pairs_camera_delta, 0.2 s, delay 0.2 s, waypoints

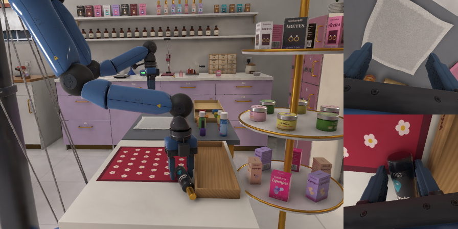R 30 190 805, 2 97 25, 98 -7 21, 48. L -112 -134 1371, 2 97 25, -20 -24 95, 94. Base. Camera 407, -2 -97 -25

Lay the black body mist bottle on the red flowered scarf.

R: position x=-1 y=+3 z=+1 rotation rx=+0.0 ry=+0.0 rz=-0.1 | L: position x=+0 y=+1 z=+0 | base forward=+1 left=+0 turn_left=+0.0
